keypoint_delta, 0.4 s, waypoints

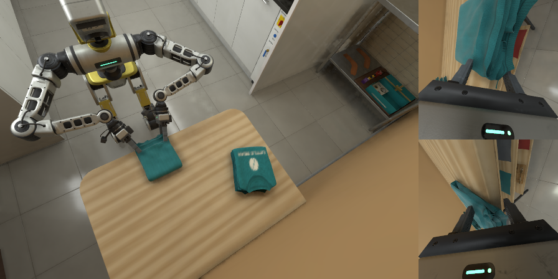R -229 960 363, 65 56 -51, -29 81 51, 66. L -111 959 429, 12 56 -82, -30 81 50, 66. Base. Camera 1768, 11 91 41, 99 -12 0

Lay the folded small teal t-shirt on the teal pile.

R496499506494518511505487492 L497500506504485492493517511 B500500500
